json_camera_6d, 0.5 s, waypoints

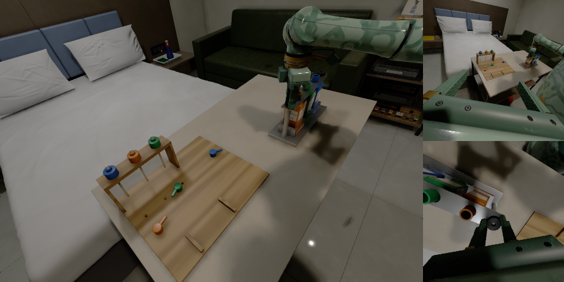R 252 -123 610, 13 73 67, -8 68 -73, 29. L -7 217 -111, -21 -33 92, 97 -21 15, 110. Base. Camera 509, -12 -73 -67
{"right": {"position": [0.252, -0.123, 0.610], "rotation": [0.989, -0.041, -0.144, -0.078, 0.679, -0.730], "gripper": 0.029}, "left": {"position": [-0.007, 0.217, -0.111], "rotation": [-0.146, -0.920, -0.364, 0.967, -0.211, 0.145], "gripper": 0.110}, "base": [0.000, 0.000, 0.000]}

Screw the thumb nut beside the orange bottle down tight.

{"right": {"position": [0.249, -0.123, 0.610], "rotation": [0.355, 0.599, -0.718, -0.927, 0.328, -0.185], "gripper": 0.000}, "left": {"position": [-0.008, 0.217, -0.111], "rotation": [-0.147, -0.920, -0.364, 0.967, -0.211, 0.145], "gripper": 0.110}, "base": [0.000, 0.000, 0.000]}
